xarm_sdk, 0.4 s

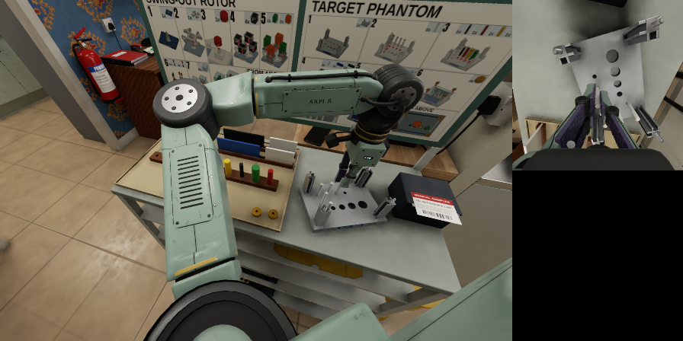R 450 -384 944, 0 0 -100, -86 51 0, 7. Base. Head -23 47. Camera 229 -31 1347, 63 -27 -73, -39 -92 0
arm.set_servo_cartesian([450.0, -384.4, 943.9, -180.0, 0.2, -120.4])
arm.set_gripper_position(47)
base.move(0.0, 0.0, 0.0)
head.move(-23.0, 47.0)

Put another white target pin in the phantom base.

arm.set_servo_cartesian([449.8, -384.6, 929.1, -180.0, 0.1, -120.5])
arm.set_gripper_position(0)
base.move(0.1, 0.0, 0.0)
